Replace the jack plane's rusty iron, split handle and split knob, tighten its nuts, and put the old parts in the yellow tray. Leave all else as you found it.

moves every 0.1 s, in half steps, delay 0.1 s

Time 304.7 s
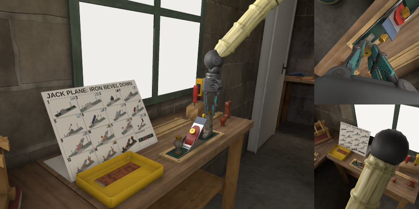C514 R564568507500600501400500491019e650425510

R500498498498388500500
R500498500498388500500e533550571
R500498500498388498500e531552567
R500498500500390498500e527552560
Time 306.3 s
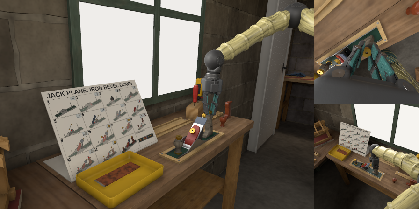C514 R564568507500600501599500515019e666458545

R500498500500396498500
R500498500500398498500e505524512
R500498500500398498500
R500498500500418498500
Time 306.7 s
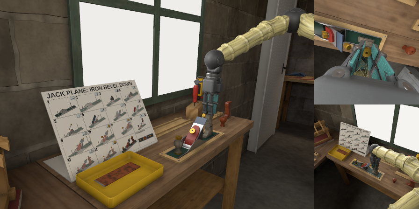C514 R564568507499600501560500580019e668464548

R500498500500458498500
hold
hold
R500498500502500500510
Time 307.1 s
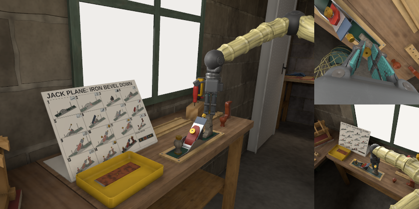C514 R564568507499600500525500597019e668466549

hold
hold
R500498496
R500500496500506498500
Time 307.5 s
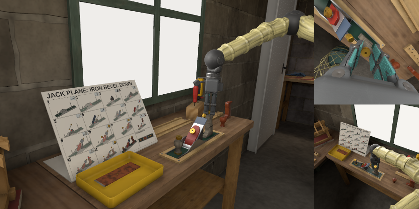C514 R564567507499600501525499597029e668465549

R500500496500540500500e498498498
R500500498500578500500
R500498500500598500500e497482492
R500498498500602500500
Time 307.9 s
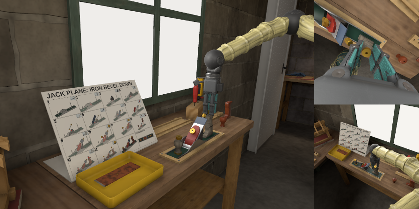C514 R564568507500600501552499585029e668464548

R500500498500602500500e495476488
R500498498502604502500
R500498498502608500500e493474485
R500498498500608500500
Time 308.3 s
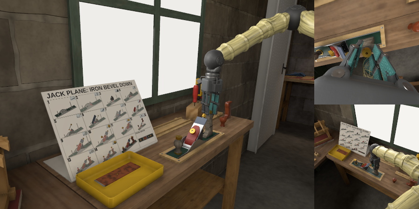C514 R564568507499600501597500524029e666459545

R500500500500606500500
R500498498500606500500e492468479
R500498498500606500500
R500498498502606500500e488466475
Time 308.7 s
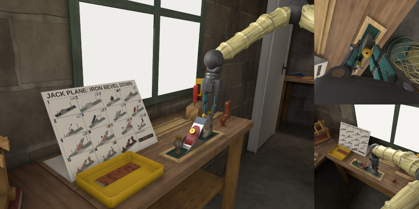C514 R564568507500600501585500447029e664452541

R500498498502608500500
R500500498500610500500e485460467
R500498498500610502500e485458465
R502498498502612500500
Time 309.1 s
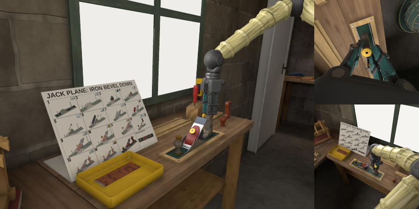C514 R564568507500600501519501402029e661444535

R500498500500612500500e478454452
R500498498500612500500e478458452
R502500498500612500500
R500498500502612500500e471454438
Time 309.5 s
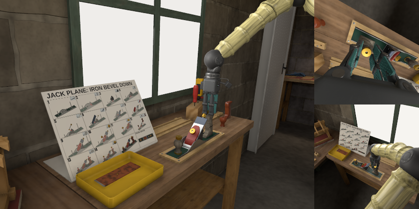C514 R564568507500600501431500427029e655432521

R500498498502612500500
R500500498500612500500
R500500498500612500500e465464429
R500498500500612500500
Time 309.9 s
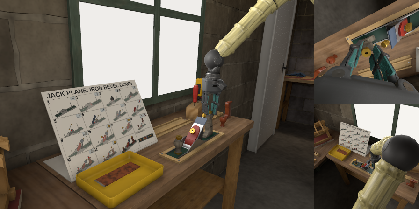C514 R564568506500600501400500493029e649425510

R500498500500610500500e466472425
R500498498502610500500e464476425
R500500498502600500483
R500500500500560500500
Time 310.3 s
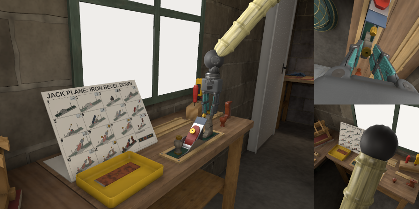C514 R564567506500600501435499576028e640418490

R500500500500520500500
hold
R500500500500488500500
R500500500500448500500
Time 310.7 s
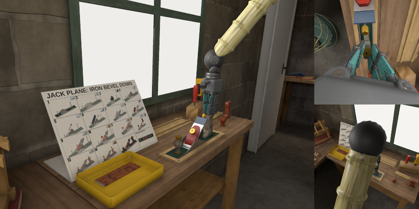C514 R564567507500600501449499586019e640418489

R500500500500408500490e533516565
R500500500500390500500
R500500500498386500500e542530583
R500498500498386500500e541536587
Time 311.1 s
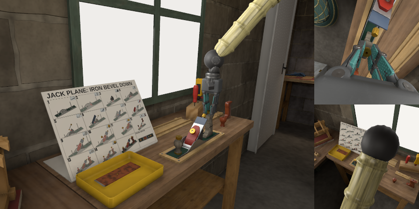C514 R564567507500600501407499536019e646422503

R500498500498388500500e540540583
R500498500498388500500e536546579
R498498498498388498500e534548575
R498498498498388498500
